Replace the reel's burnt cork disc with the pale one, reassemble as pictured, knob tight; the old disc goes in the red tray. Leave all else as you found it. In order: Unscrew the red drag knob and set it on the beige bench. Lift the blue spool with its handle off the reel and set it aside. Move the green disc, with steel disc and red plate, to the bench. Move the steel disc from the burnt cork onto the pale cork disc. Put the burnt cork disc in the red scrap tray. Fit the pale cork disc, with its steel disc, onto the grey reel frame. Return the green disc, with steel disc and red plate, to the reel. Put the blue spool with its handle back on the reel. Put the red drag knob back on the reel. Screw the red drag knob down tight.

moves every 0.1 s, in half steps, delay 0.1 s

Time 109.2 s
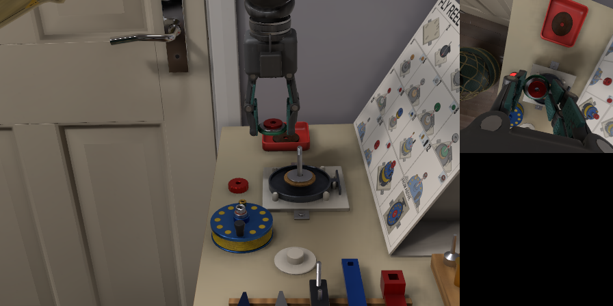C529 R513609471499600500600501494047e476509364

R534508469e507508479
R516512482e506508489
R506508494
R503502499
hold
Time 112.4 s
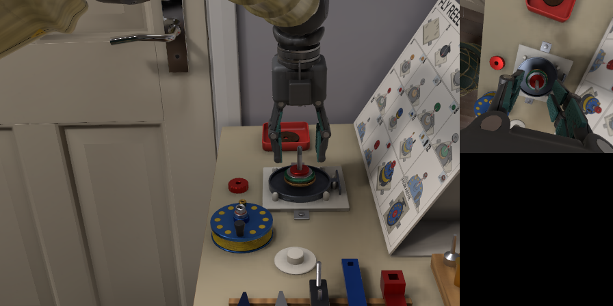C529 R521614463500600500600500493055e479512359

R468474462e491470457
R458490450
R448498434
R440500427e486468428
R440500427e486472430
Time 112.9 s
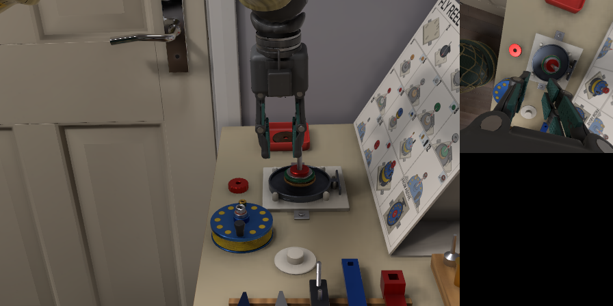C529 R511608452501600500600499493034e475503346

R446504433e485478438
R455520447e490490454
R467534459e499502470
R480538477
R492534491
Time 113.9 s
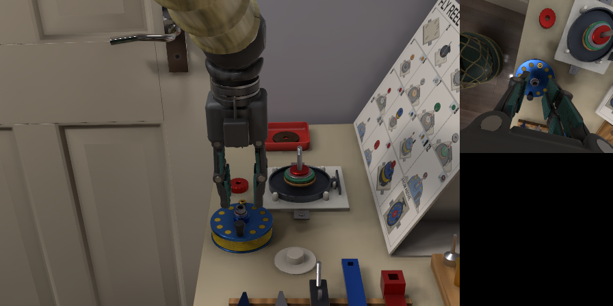C529 R497617434500600500600500493034e473500332

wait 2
R498512499
R496524501
R496534501
R497536501e510520508
R498530499
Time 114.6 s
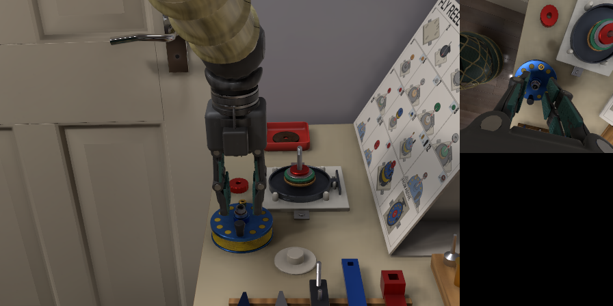C529 R497621434500600500600500493034e474501333

R498520499
R499508502
R499502502
hold
R498500499500500500482
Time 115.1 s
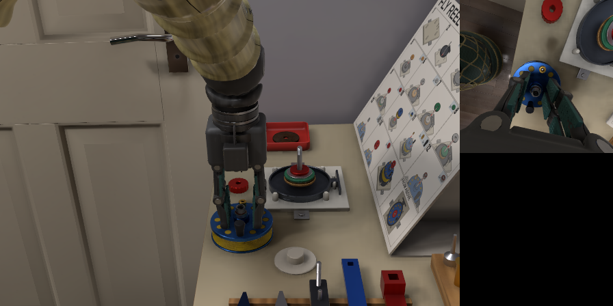C529 R496626434500600500600500493034e476504334

hold
hold
R500500500
R500500500500500500491
hold
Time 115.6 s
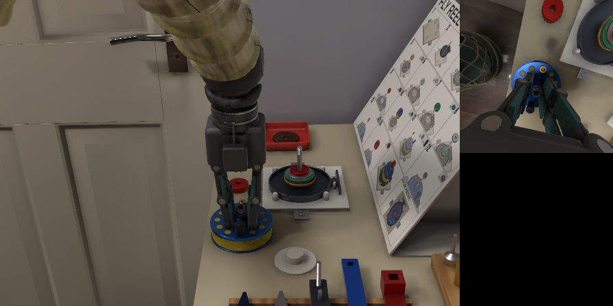C529 R496626434500600500600500493021e476504334

hold
R500480500
R500454500
R499426502e484470480
R501412503e482470479
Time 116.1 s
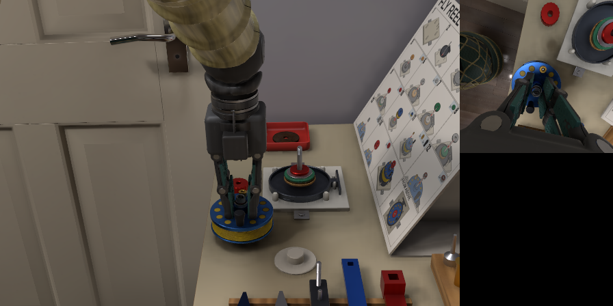C529 R496620434500600500600500493021e474501333

R513416513e484472492
R522432529499498502500e490484511
R537456548e502502537
R553478562e512516557
R564494574e518526572
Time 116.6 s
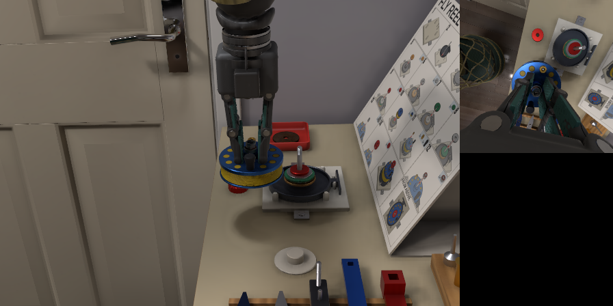C529 R503602442499600500600501494021e471496334

R566500579501500498500e520534578
R563500576e516536577
R552502564e512532565
R537514546
R524526529
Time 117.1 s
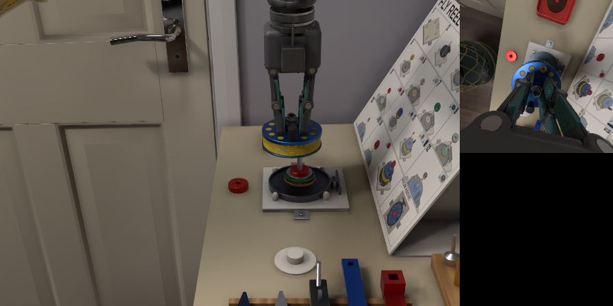C529 R519602461499600500600501494021e476505353

R513534513
R503530503
R500518500
hold
hold
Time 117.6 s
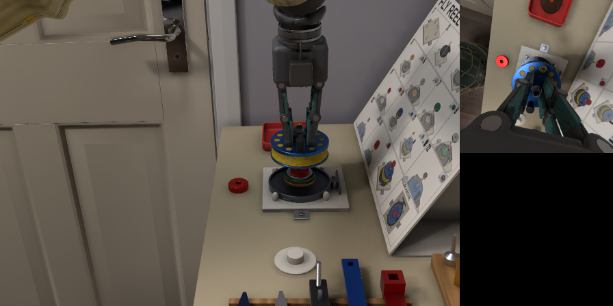C529 R521609463500600500600500494021e478510359

hold
R498506499
R500512500
R500516500
R500518500
R498522499e506516500
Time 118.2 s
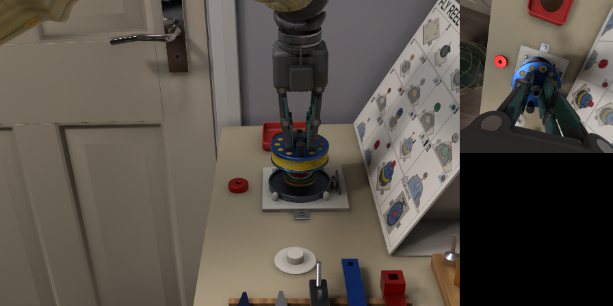C529 R521611463500600500600500494021e478511359

R500524500
R500526500
R498526499
R498524499
R500518500
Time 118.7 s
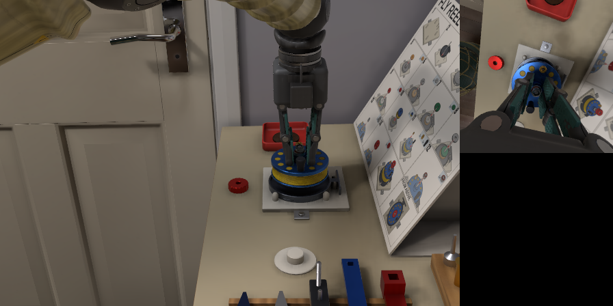C529 R521618463500600500600500494021e479514360

R500510500
hold
hold
R498500499500498500510
R500500500500498500508
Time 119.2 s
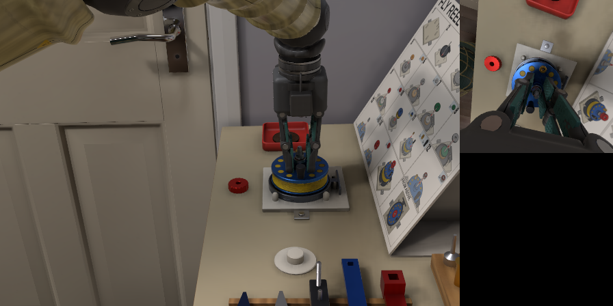C529 R521621463500600500600500494021e480515360

hold
hold
hold
hold
R498490499
R498474499500496500500
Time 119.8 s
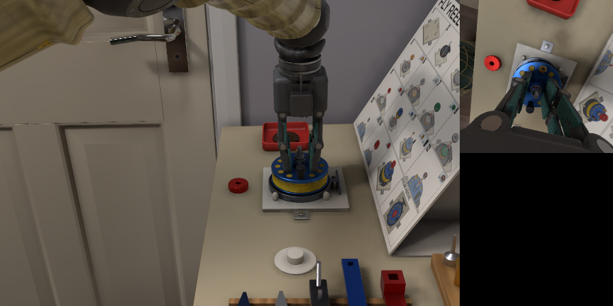C529 R521621463500600500600500495029e480516360

R497456501500488500500e497486491
R496448501500482500500e496484488
R487452502500476500500e494482487
R469468504500472500500e495486490
R456482506500470500517e497488491
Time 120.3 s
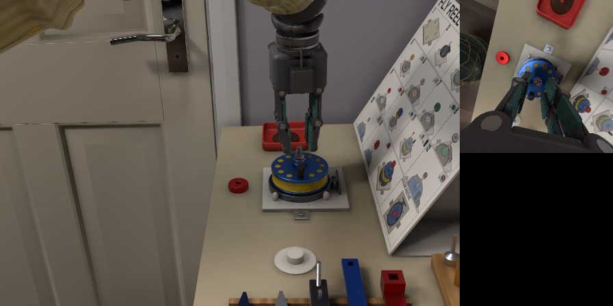C529 R520611463500600500600500508029e478511358

R447492507500468500500e496490492
R441498507500466500500e497492495
R440502509499466502500e499496497
R444506509499468502500e500498500
R449514506500468500500e502504501
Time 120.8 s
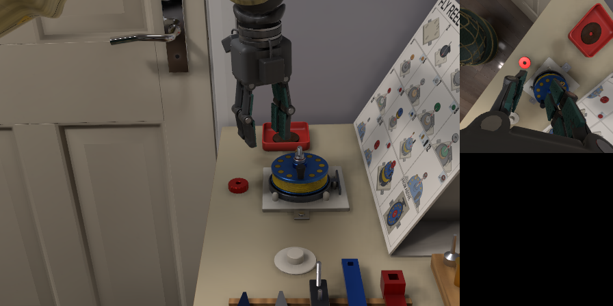C529 R505608465500600500593500538046e477508356

R460524506500466500500e506514500
R469538504500466500500e509522503
R480552502500466500500e513530506
R491560501500468500500e516540508
R497558501499472502500e515538507
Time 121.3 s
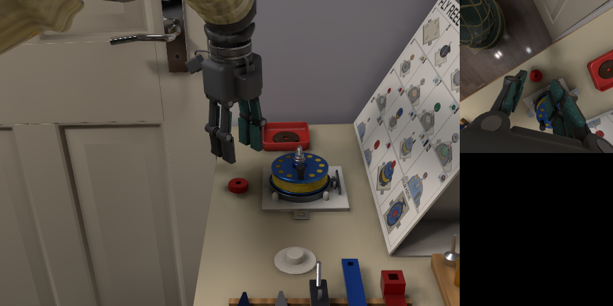C529 R496617467500600500576500565046e479512356

R500544500500480500500e511530506
R500526500500488500500
hold
hold
hold
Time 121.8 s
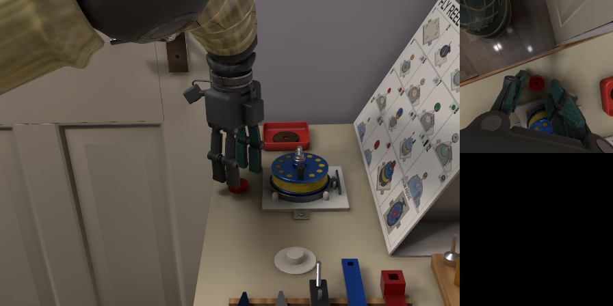C529 R495627467500600500564500577046e482519358

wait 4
R499516502
R499528502
R499530502
R502522501
hold
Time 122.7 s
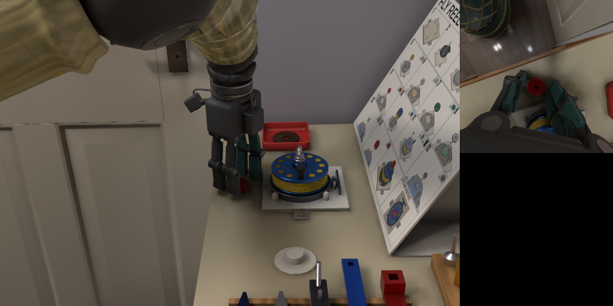C529 R495631467500600500564500576046e482521359

R500502500
R500500500501500498480
hold
hold
hold
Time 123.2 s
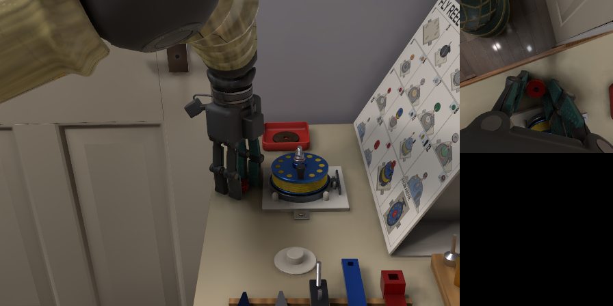C529 R495633467500600500564500576032e482522359

hold
R500498500500500500491
hold
hold
R498500499
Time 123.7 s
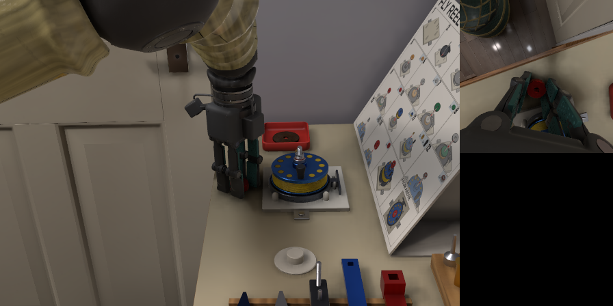C529 R496633467500600500564500576031e482522359

R498498499
R500480500500496500500
R500460500500488500500e498490487
R498434499500478500500e496482482
R500420500499470502500e494474481
R506422500499466502500e493476483
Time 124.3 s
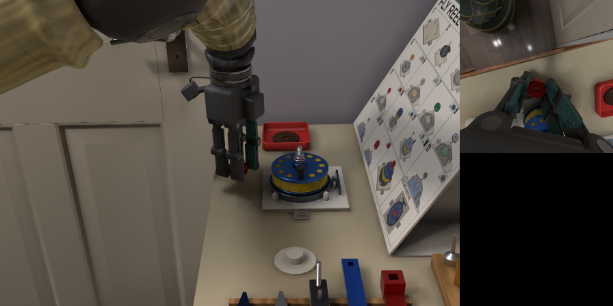C529 R496622467500600500555499584031e482519356

R515436499500464500500e497486484
R527456496500464500500e501500485
R540472494500466500500e505510491
R548488495498464499500e509522492
R553494493498464499500
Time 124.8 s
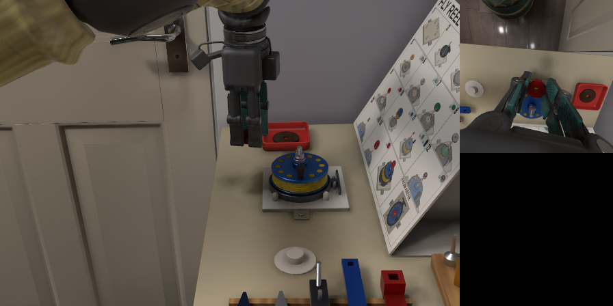C529 R503609466500600500524500597031e481516352

R556500491500464500500
R555500493501464498500
R553500494501466498500
R546500494501468498500
R534506494500474500500e508524496
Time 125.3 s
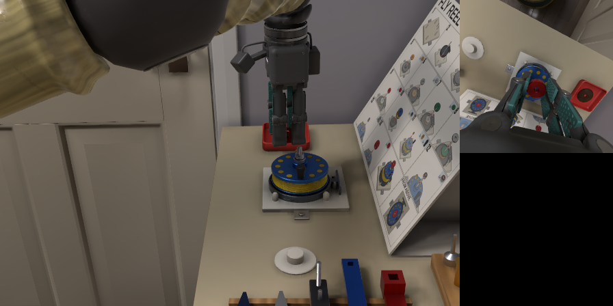C529 R517608464500600500490500600031e483523352

R520512496500480500500
R509510499
R500504500
R497500501
hold
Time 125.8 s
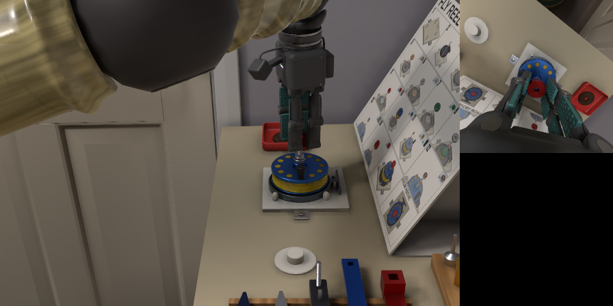C529 R521610463500600500479500598031e485526351

hold
hold
hold
R500506500
R499512502
R499514502
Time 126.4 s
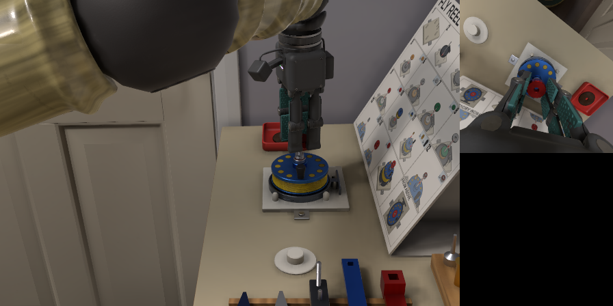C529 R521611463500600500479500598031e485527351

R500512500
hold
hold
R500500500500518500500
R500500500500542500500e497490503
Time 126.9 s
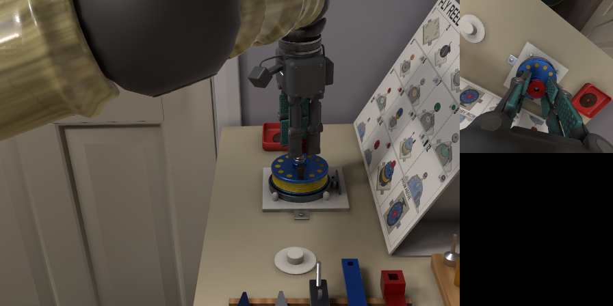C529 R521613464500600500480500598031e485528352

R500500500500570500500e496486507
R500500500500594500500
R500500500500604500500e490472511
R500500500500604500500
R500500500500606500500e489472513
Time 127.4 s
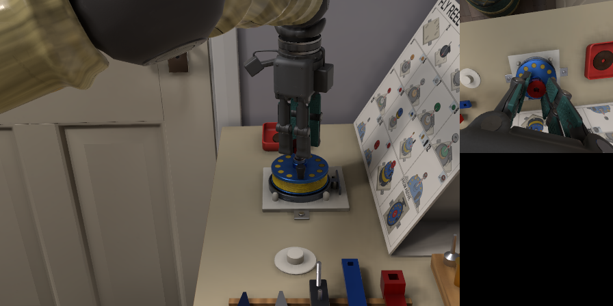C529 R521613463500600500555500584031e483522354

R500500500500606500500
R500500500500606500500e486470516
R500500500500606500500
R500500500500606500500e483468520
R500500500500606500500
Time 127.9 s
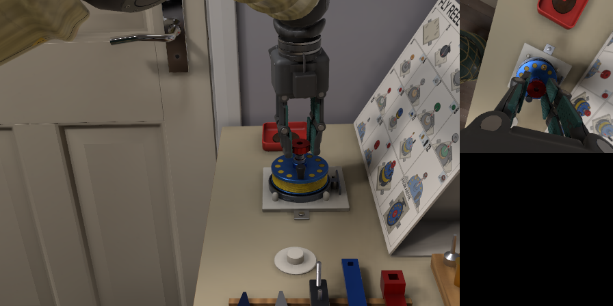C529 R521613463500600500600500498031e479514358

R500500500500606500500e482466523
R500500500500604500500
R500500500500606500500e478466528
R498500499500606500500
R498500499500604500500
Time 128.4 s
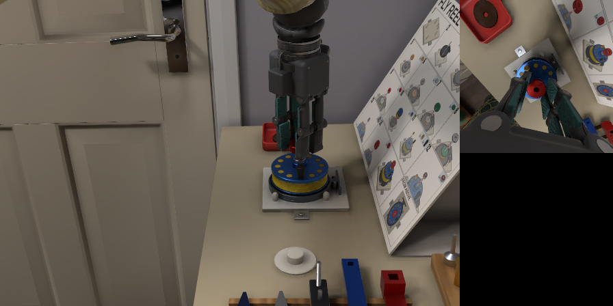C529 R521614463500600500553500415031e474505365

R498500499500606500500e471466535
R498500499502606501500
R498500499502606501500
R498500499500606500500e466470544
R498500499500606500500
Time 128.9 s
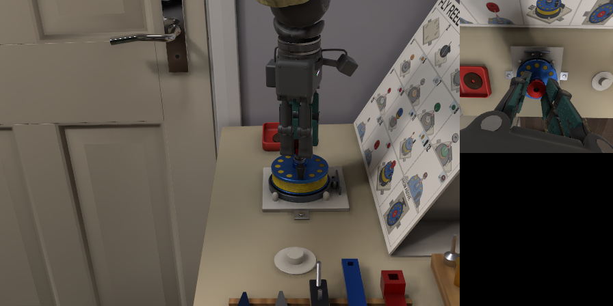C529 R521614463500600500457500410031e466495375

R498500499500604500500
R498500499500604500500e462476550
R498500499500606500500
R498500499500606500500e461482552
R498500499500604500500
